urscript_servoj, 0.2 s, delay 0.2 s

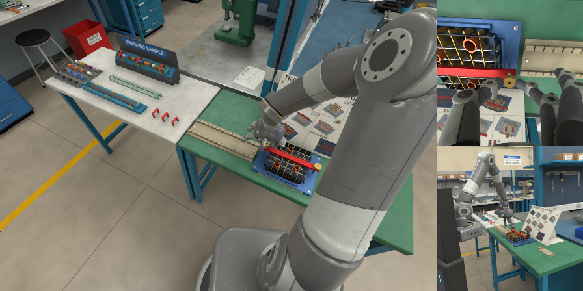R joints 22 27 29 124 -56 31 -28, 560 1 102, 23 -11 -97, 40 92 -1, 23, tips 0 -26 176, 30 97 175, 0 21 177, -30 97 175. Torso joints 817. Base. Camera 12 163 816, 58 5 -81, 9 -100 0
servoj([0.3776, 0.4680, 0.5110, 2.1607, -0.9860, 0.5486, -0.4958])
rq_move(216)
set_thumb([0.000, -0.026, 0.176])
set_index([0.030, 0.097, 0.175])
set_middle([0.000, 0.021, 0.177])
set_ring([-0.030, 0.097, 0.175])
set_torso([0.817])
set_base([0.000, 0.000, 0.0000])

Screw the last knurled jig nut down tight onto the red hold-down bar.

servoj([0.3782, 0.4652, 0.5107, 2.1652, -0.9859, 0.5451, -0.4941])
rq_move(241)
set_thumb([0.000, -0.021, 0.175])
set_middle([0.000, 0.014, 0.175])
set_base([0.000, 0.000, 0.0002])
